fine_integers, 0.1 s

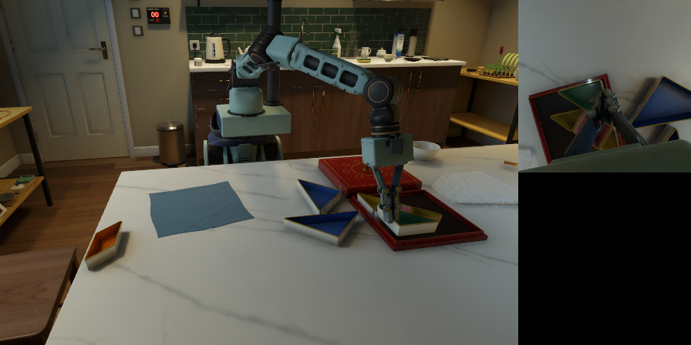R 732 222 68, 26 7 -96, -1 -100 -7, 2. Base. Camera 1358 -216 477, -90 18 -40, 20 98 0
73195,22200,6814,-30433,344,-3987,174,0,0,0

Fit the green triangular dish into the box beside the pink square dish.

73195,22199,5714,-30415,345,-3990,0,-6,3,0
